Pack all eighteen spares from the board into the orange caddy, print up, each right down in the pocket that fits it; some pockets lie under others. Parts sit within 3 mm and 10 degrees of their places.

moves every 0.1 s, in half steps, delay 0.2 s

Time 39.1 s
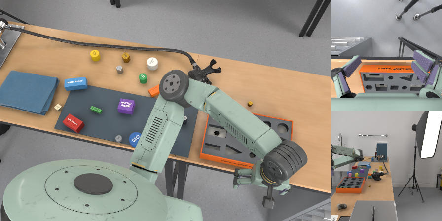C562 R562727306500600500403500522120e505694370

hold
R501500508500496500500
R502498521500490500460
R504494546500482500460
R507492569500472500460
R508490586500464500460
R508490590500462500460
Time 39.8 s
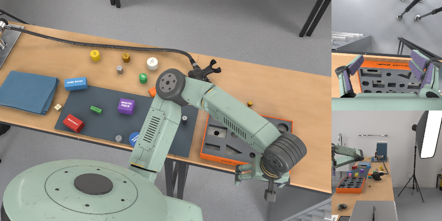C562 R563727312500600500401500514107e503694371

R508488590500462500460e441470505
R509490587500462500460e445464499
R510488589502462499460
R510490589502462499464
R509490592502462499500
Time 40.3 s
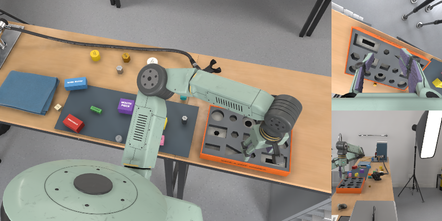C562 R565724335500600499402500480061e489691374

R508490590502462499500
R510490589502462499500
R510488591500462500500
R510490589501464502500
R509490592503462501500
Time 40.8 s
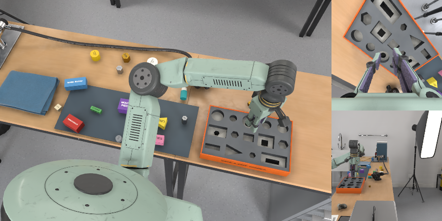C562 R567721358500600500414500448030e483689375

R510494589502462499500
R510500589502462499500
R508524575502462499500
R506556556502460499500
R503574533502470499500
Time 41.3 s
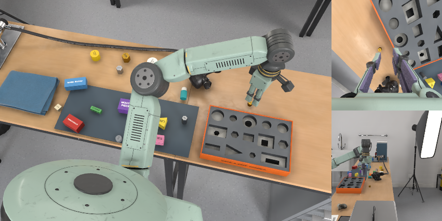C562 R569720381500600499436499423030e484688374

R502574514502482499500
R500558504502492499500
R500538500
R500520500
R502508499
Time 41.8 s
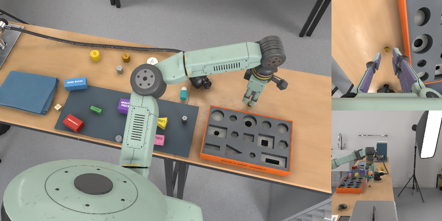C562 R570736387500600500452500412030e483695377

hold
R500500500
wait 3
R499508498500498500500
R499516498500494500500
R497522499
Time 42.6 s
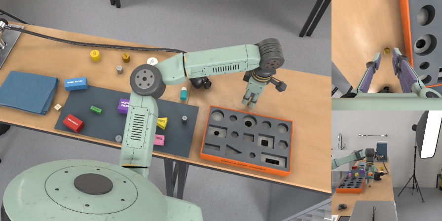C562 R570738387500600500452500412030e482696377

R499524498498496501500
R500520500
R500512500
R500504500
hold
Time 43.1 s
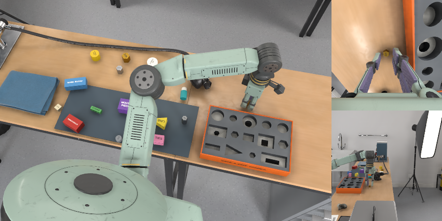C562 R570743387500600500456499410030e481698378

R500500500500500500479
hold
hold
hold
hold
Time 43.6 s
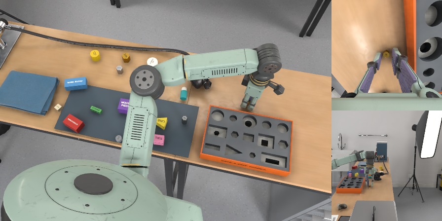C562 R570744387500600500456500410024e481698378

hold
R500498500
R500492500
R500484500
R500472500
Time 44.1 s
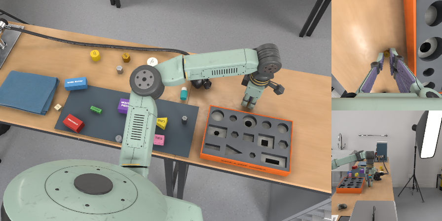C562 R570743387500600500456499410014e481698378

R500466500
R500472500
R500482500
hold
hold
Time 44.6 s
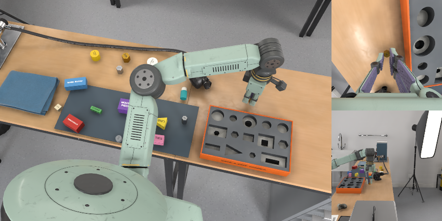C562 R570737387500600500456500410014e482695377

hold
R499488498502498499500
R493476494500496500500
R475462478500494500500
R455460460500490500500
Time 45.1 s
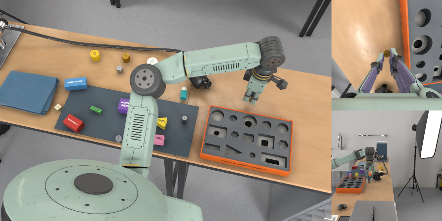C562 R570735387500600500456500410014e482695377

R438464446500488500500
R428474437498488501500
R423486431498486501500
R420492430498486501500
R422496429497486503500
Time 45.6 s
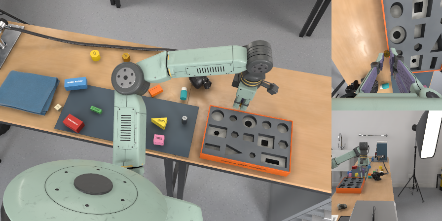C562 R556726375501600501465501406014e470689375

R426502434497488503500
R440510445496490502500
R455516460498492501500
R475520478
R492520492498498501500
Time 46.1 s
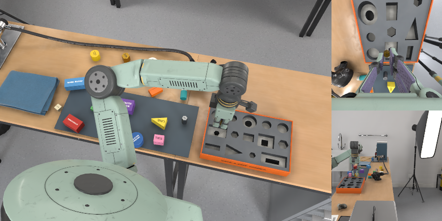C562 R538727359500600500475500403014e452686372

R499514498
hold
hold
hold
hold
hold
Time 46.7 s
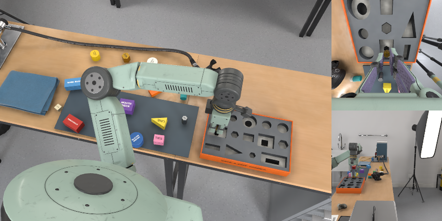C562 R536730357500600500476500403014e449687372

hold
R501508502
R501516502498500501500
R501520502
R500520500
R500520500
R500518500
R500510500
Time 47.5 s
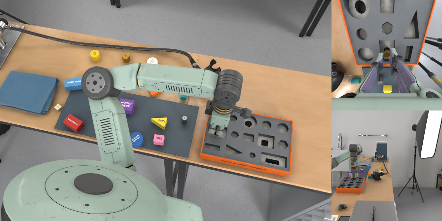C562 R536734357500600499476499403014e449689373

hold
hold
R500500500
hold
hold
R499500498502500499500
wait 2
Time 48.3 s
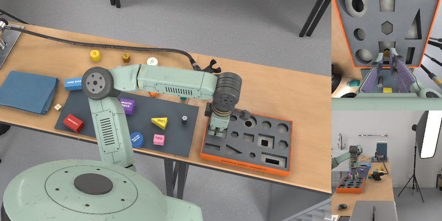C562 R536736357500600499476499403014e449690373

hold
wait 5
R500500500500500500514
R500500500500500500504
hold
hold
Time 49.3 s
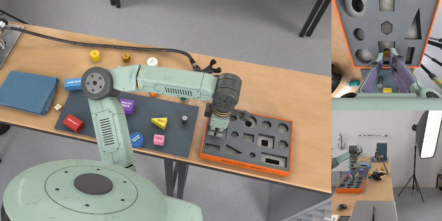C562 R536736357500600500476500403016e449690373

R500496500
R500488500
R500486500
R500488500
R500494500
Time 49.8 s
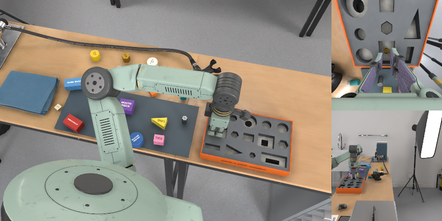C562 R536735357500600499476500403018e449689373

hold
hold
R496488500
R487476499500500500519
R456472499
R426478499
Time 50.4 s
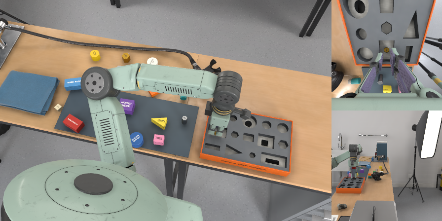C562 R536733357500600500476500403018e449688372

R402490498
R392498496
R390504497
R386506496e390522436
R388506498e388500411
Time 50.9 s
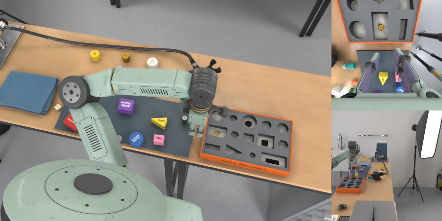C562 R517728356501600500476500403037e430692366

R387504496501498502500e393496396
R387502496e400502386
R387504496e408506376
R388504498e422498363
R387504496e434502361
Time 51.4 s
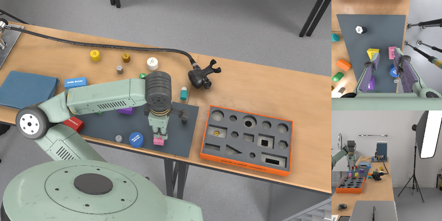C562 R488730355501600501477501403037e402695344

R390504497e450500361
R394508497e466496363
R412514496e479498385
R434522498e492494410
R465526500e499496451
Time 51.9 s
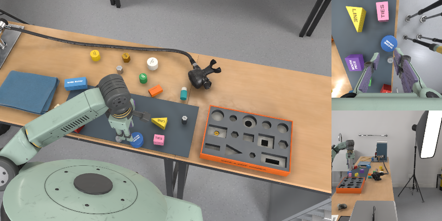C562 R461731354501600500477500403037e387696308

R487522501
R498514501
hold
hold
R500500500500498500500
